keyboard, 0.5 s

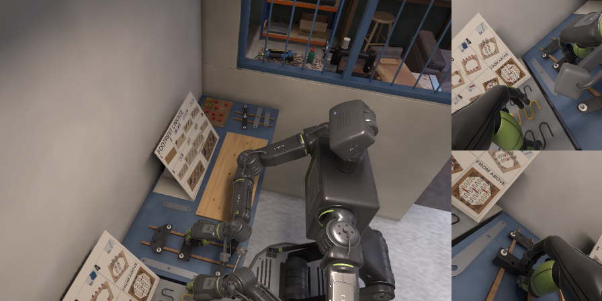R -73 1112 595, -32 94 9, -91 -33 24, 15, tips 15 32 125, 24 62 125, 7 62 126, -10 40 66, -21 39 60. L -16 1061 393, 1 100 0, 97 -1 -26, 67, tips 15 -6 124, 24 -88 125, 6 -88 125, -10 -40 66, -22 -39 60. Base. Camera 1950, 3 71 70, 100 -4 0

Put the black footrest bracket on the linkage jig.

R> f6 x2 thumb 0 3 0 index 0 -3 0 middle 0 -3 0
